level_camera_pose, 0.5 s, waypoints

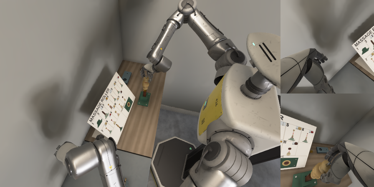R 71 725 684, -2 100 1, -60 -2 80, 50, tips 13 18 134, 26 83 136, 7 84 136, -11 44 70. L -243 642 144, 0 100 0, 92 0 -40, 104, tips 9 10 133, 25 -112 135, 7 -113 135, -11 -113 131. Base. Camera 982, 3 80 60, 100 -4 0
R518681421498600501440498580050t500500500i500500500m500500500r500500500 L439661286500600500592500460104t500500500i500500500m500500500r500500500 B500500500

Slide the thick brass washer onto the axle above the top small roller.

R518666421499600500440500580049i500499500r500499501
